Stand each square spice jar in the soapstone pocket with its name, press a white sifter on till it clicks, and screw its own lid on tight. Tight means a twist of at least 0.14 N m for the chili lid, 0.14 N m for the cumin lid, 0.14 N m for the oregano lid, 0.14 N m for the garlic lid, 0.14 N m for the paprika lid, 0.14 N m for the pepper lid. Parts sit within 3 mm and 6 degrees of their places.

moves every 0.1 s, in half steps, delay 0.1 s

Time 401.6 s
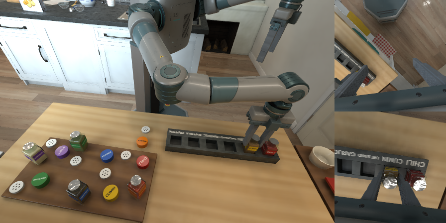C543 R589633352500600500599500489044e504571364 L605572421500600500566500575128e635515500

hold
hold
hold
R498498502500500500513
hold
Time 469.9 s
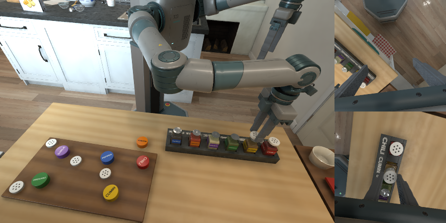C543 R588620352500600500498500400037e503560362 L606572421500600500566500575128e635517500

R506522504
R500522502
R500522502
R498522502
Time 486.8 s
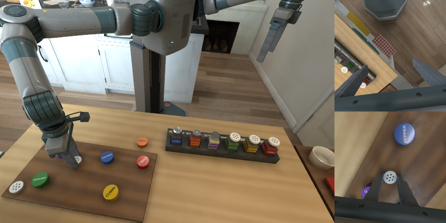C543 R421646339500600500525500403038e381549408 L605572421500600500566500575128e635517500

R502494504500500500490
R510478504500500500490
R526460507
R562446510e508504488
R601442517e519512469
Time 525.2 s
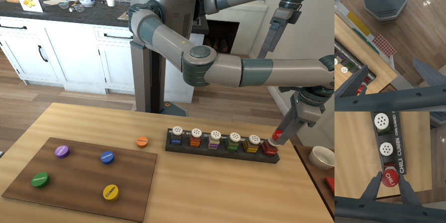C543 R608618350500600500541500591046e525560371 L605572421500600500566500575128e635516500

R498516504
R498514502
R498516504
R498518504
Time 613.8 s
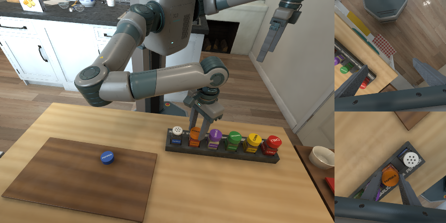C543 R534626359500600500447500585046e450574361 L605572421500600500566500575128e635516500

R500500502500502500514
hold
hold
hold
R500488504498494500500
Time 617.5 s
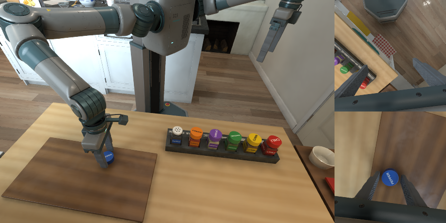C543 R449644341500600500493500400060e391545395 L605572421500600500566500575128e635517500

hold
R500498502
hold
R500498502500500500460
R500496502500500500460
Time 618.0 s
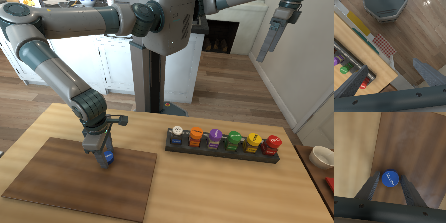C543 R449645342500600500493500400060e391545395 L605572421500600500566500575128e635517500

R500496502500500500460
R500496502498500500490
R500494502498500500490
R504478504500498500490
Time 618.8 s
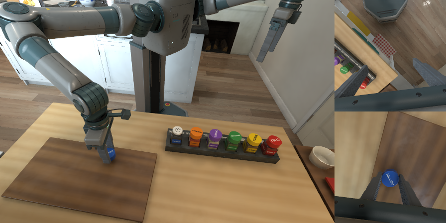C543 R453639342500600500504500400046e391544395 L605572421500600500566500575128e635517500

R613438531500372500500
R625446534500358500500
R631452536500352500500
R633456536502350500500
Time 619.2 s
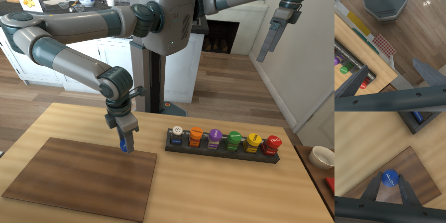C543 R471629347500600500567500425046e396549389 L605572421500600500566500575128e635517500

R635458536500350500500
R635460538500350500500
R635460538500350500500e614550425
R633462538500350500500
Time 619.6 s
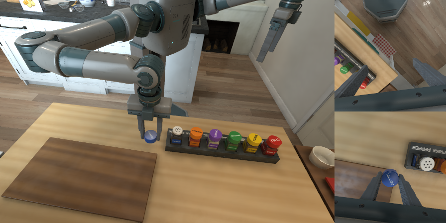C543 R493623352500600500600500499046e409557378 L605572421500600500566500575128e635517500

R631462536500350500500
R619466532500350500500
R605470529500356500500
R581476524500380500500
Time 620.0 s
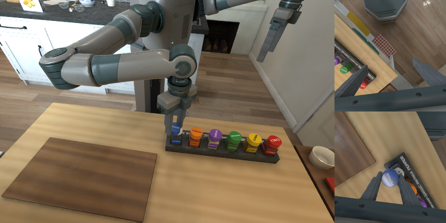C543 R513617357500600500568500573046e428564367 L605572421500600500566500575128e635517500

R559480518498410500500
R534486511498444498500
hold
R506496504
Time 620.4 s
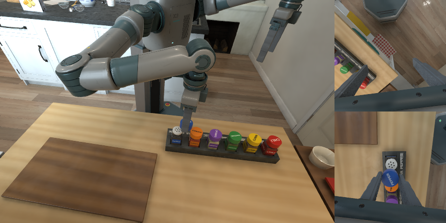C543 R522615359500600500525500597046e439566363 L605572421500600500566500575128e635517500

hold
hold
hold
R488500506
R476504509500498502500
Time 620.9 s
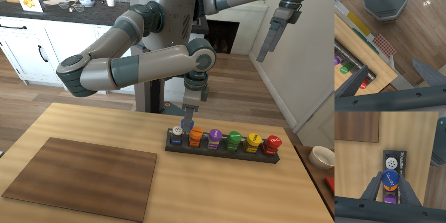C543 R523615360501600500523500597046e440567363 L605572421500600500566500575128e635517500

R464508511500496500500
R460514511500494500500
R464518509
R474522509
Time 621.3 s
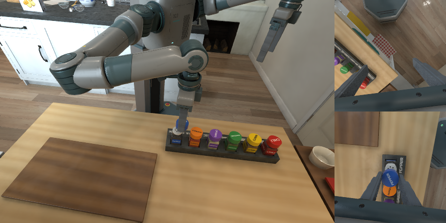C543 R518617361500600500521500598046e435566364 L605572421500600500566500575128e635517500

R486520506
R494520504
R498518502
R500516502
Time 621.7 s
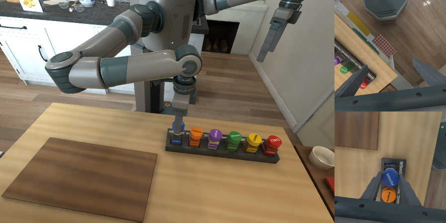C543 R515620361500600500520500598046e431566366 L605572421500600500566500575128e635517500

R500516502
R500516504
R498518504
R498518502
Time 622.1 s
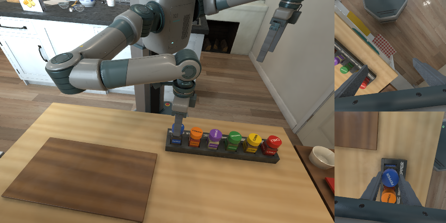C543 R515623361500600500520500598046e431567366 L605572421500600500566500575128e635517500

R500514502
R500506502500504500500
R500502502500528500500e506494498
R500500502500560500500
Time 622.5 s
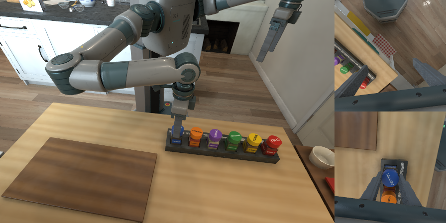C543 R515625361500600500521500598046e431568366 L605572421500600500566500575128e635517500

R500500502500596500500
R500500502500624500500
R500500502500642500500
R500500502500648500500
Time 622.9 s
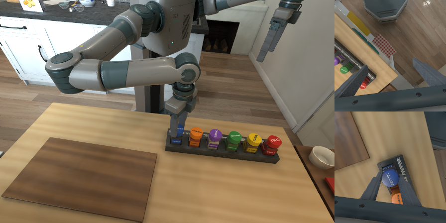C543 R515625361500600500567500574046e431567366 L605572421500600500566500575128e635517500

R500500502500652500500
R500500502500652500500
R500500502500652500500
R498500502500652500500
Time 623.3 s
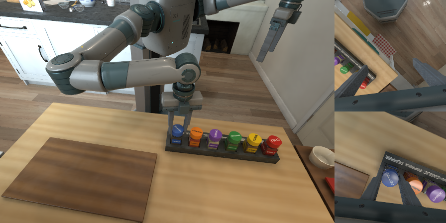C543 R515626361500600500600500501046e431568366 L605572421500600500566500575128e635517500

R498500502500652500500e500502500
R498500502500652500500
R498500502500652500500
R498500502500652500500
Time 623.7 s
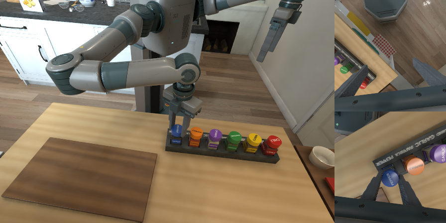C543 R515626361500600500568500426046e431568366 L605572421500600500566500575128e635517500

R498500504500652500500
R498500504500652502500e504502498
R498500504500652502500
R500500504500652500500
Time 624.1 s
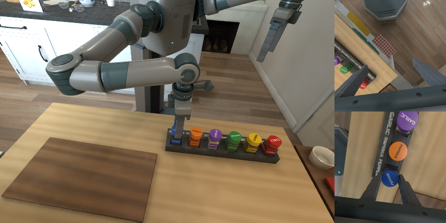C543 R515626361500600500491500400046e431568366 L605572421500600500566500575128e635517500

R500500504500652500500
R498500504500652500500
R498500504502652500500
R500500504502652500500e504498498
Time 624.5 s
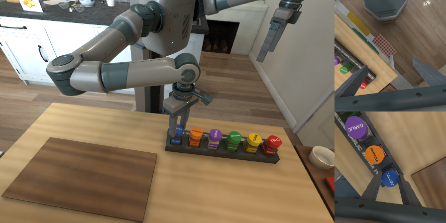C543 R515626361500600499420500440046e431569366 L605572421500600500566500575128e635517500

R500500504502652500500
R500500504500650500500
R500500504500650500500
R500498504500650500500
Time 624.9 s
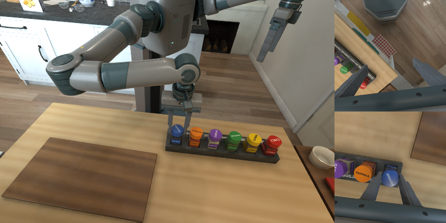C543 R515626361500600500402500520046e431568366 L605572421500600500566500575128e635517500

R500498504500650500500
R500498504500638500500
R500498504500620500500
R500498504500584500500
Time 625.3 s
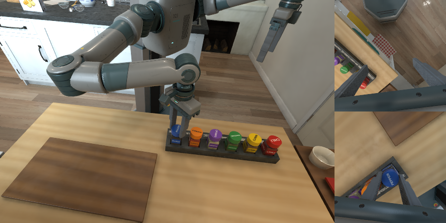C543 R515626361500600500446500584046e431569366 L605572421500600500566500575128e635517500

hold
hold
hold
hold
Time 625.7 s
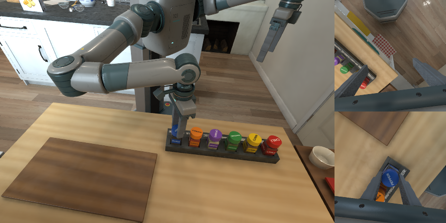C543 R515626361500600499471500596046e431569366 L605572421500600500566500575128e635517500

hold
R500498504502500500511
hold
hold
R500498502
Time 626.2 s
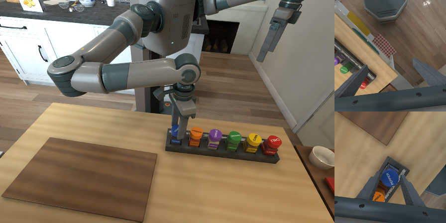C543 R515626361500600500471500596057e431569366 L605572421500600500566500575128e635517500

hold
R500496502498478500500
R500496502498450500500
R500496502500412500500
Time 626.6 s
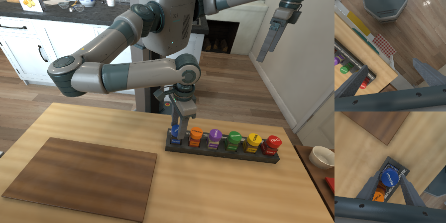C543 R515626361500600500466500594057e431569366 L605572421500600500566500575128e635517500

R500496502500382500500e502494498
R500496502500362500500
R498496502500354500500
R500496504500350500500
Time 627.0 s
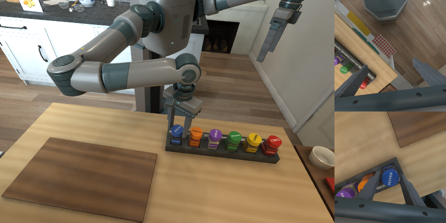C543 R515626361500600500417500556057e431569366 L605572421500600500566500575128e635517500

R500498504500348500500
R500498504500348500500
R500498502500348500500
R500498502500348500500
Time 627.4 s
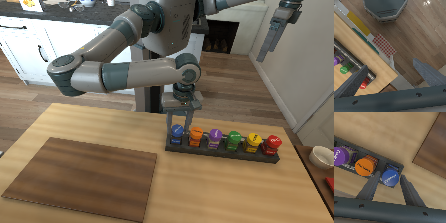C543 R515626361500600500403500475057e431569366 L605572421500600500566500575128e635517500

R500498502500348500500e498496500
R500498502500348500500
R500498502500350500500
R500498502500350500500
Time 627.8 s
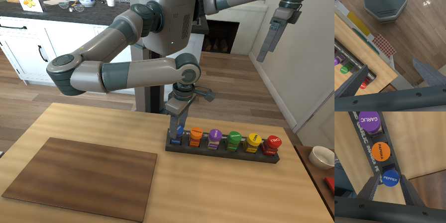C543 R515626361500600500454500411057e431568366 L605572421500600500566500575128e635516500

R500498502500348500500
R500496502500348500500
R500496502500350500500
R500496504500364500500
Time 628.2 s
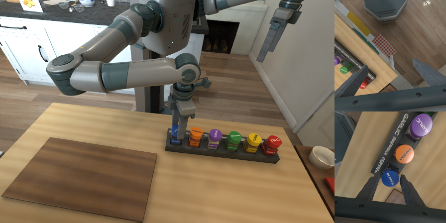C543 R515626361500600500535500406057e431568366 L605572421500600500566500575128e635516500

R498498504500384500500
R498498504500418500500
Re504492498
R500498502
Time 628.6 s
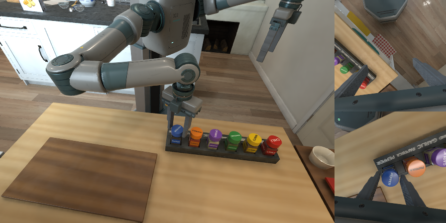C543 R515626361500600500582500443057e431568366 L605572421500600500566500575128e635516500

hold
hold
hold
R500498502500500500460
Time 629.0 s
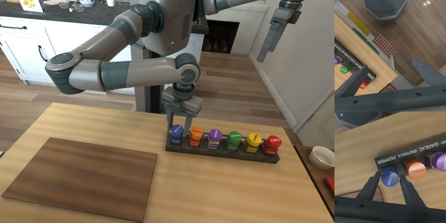C543 R515626361500600500585500447057e431567366 L605572421500600500566500575128e635517500

R500498502500500500460
R500498504500500500460
R500498504500500500490
R500498504500502500490
R500498502500522500490
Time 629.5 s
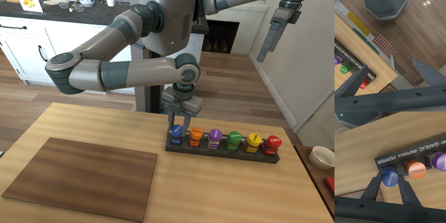C543 R515626361500600500585500447046e431567366 L605572421500600500566500575128e635517500

R500498502500552500500
R500498502500588500500
R500498502500618500500
R500498504500638500500
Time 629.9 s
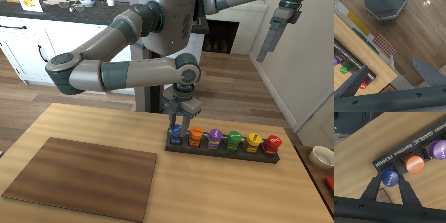C543 R515626361500600500564500424046e431567366 L605572421500600500566500575128e635517500

R500498504500648500500
R498498504500650500500
R498498504500652500500
R498498504500652500500
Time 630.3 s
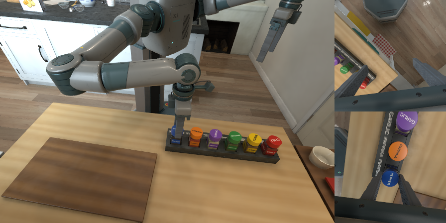C543 R515626361500600500490500401046e431568366 L605572421500600500566500575128e635517500

R500498504500652500500
R500500504500652500500e504500498
R500500504500652500500
R500500504500652500500
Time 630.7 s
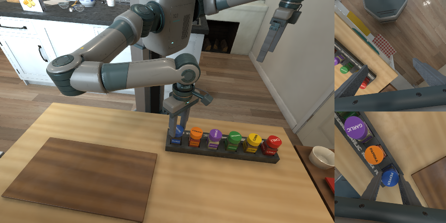C543 R515626361500600500419500441046e431569366 L605572421500600500566500575128e635517500

R500500504500652500500
R500500504500652500500
R500500504500652500500
R500500504500642498500
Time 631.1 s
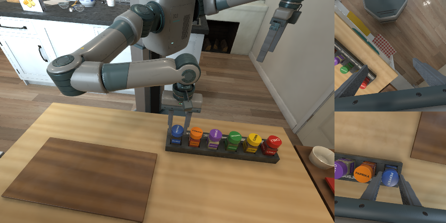C543 R515626361500600499402500521046e431569366 L605572421500600500566500575128e635517500

R500500504500628498500
R500500504500604500500e504498498
R500500504502580500500
R500500504502552500500
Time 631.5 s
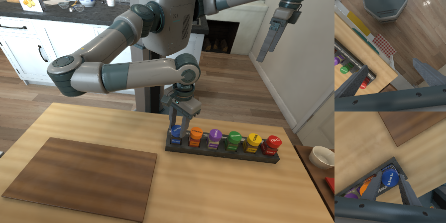C543 R515626361500600499437500578046e431569366 L605572421500600500566500575128e635517500

hold
hold
hold
hold
